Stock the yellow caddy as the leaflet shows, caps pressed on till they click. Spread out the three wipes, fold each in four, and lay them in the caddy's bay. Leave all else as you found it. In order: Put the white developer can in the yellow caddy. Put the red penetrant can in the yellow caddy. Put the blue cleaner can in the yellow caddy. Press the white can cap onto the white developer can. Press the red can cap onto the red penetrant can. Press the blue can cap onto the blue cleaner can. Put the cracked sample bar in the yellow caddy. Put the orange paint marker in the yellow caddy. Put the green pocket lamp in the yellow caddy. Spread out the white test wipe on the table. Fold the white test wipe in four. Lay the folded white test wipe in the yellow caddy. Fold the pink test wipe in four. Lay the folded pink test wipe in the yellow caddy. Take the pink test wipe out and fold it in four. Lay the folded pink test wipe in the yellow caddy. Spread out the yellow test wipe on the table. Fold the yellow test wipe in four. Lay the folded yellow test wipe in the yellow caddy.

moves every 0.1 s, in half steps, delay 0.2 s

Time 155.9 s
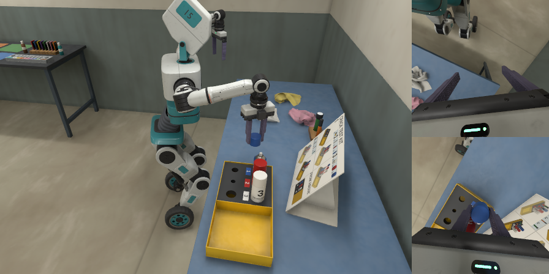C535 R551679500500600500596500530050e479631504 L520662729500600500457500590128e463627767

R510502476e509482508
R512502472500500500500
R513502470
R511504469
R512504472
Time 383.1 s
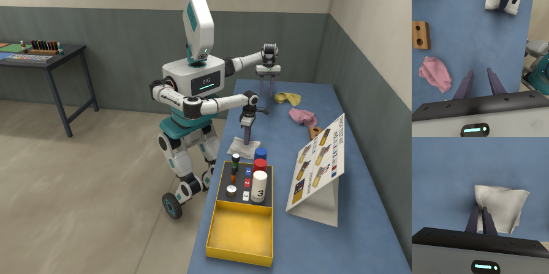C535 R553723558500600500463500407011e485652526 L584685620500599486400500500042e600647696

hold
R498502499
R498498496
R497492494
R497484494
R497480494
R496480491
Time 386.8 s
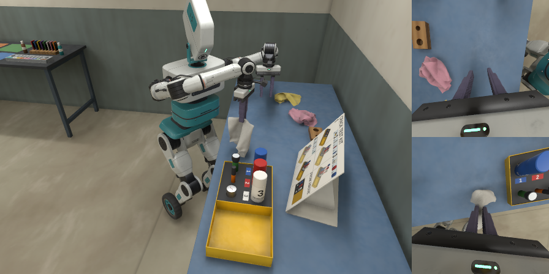C535 R542676539500600500451500413011e471627524 L584685620500599486400500500042e600647696

hold
hold
hold
hold
hold
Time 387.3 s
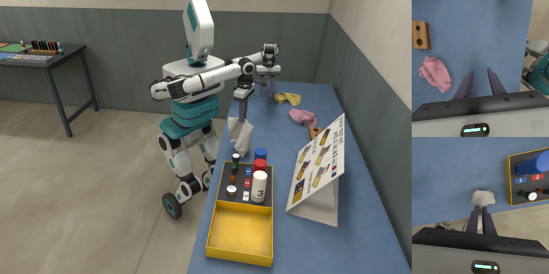C535 R542676539500600500451500413011e471627524 L584685620500599486400500500042e600647696

hold
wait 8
R501504498500496500500
R503510495500492500500
R503516490500486500500
R503522488500478500500
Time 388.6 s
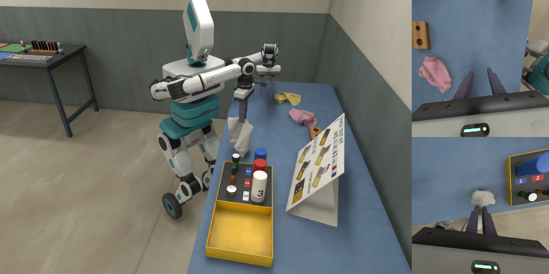C535 R542677539500600500453500412011e471628524 L584685620500599486400500500042e600647696

R504526486500474500500
R504528486498472499500
R505528487498474499500
R504526493500478500500
R506526501500486500500
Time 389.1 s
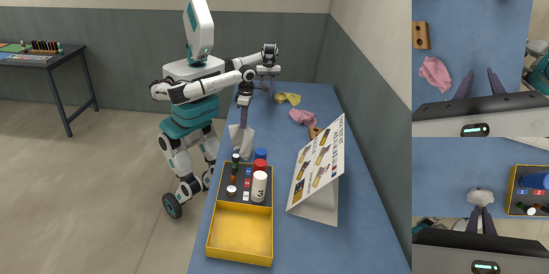C535 R543684535500600500475500403011e471633522 L584685620500599486400500500042e600647696

R506526510500492500500
R504524516
R505524519
R506524522
R506524522
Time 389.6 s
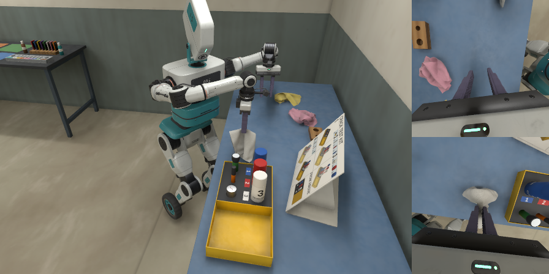C535 R545691538500600500483500401011e473636521 L584685620500599486400500500042e600647696

R506524522
R506524522
R506524522
R506522522
R505522524
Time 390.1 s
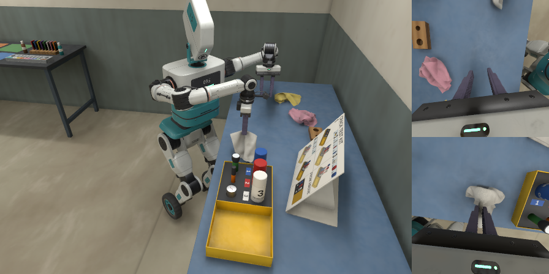C535 R546698544500600500483500402011e475639522 L584685620500599486400500500042e600647696

R505520524
R505520524
R506520525
R507522523
R506522522
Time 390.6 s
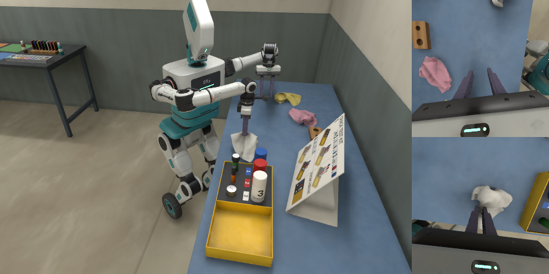C535 R548704551500600500483500402011e478641523 L584685620500599486400500500042e600647696

R505522524
R505520524
R506520525
R506522525
R506522525
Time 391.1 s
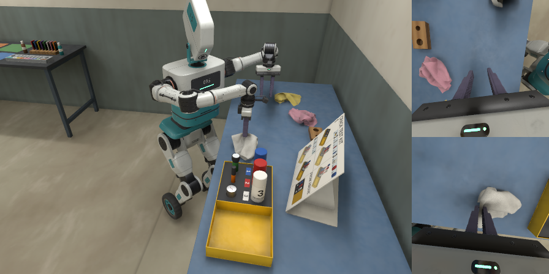C535 R549710557500600500483500401011e482644525 L584685620500599486400500500042e600647696

R505520524
R504518521
R505518519
R505516519
R505512519
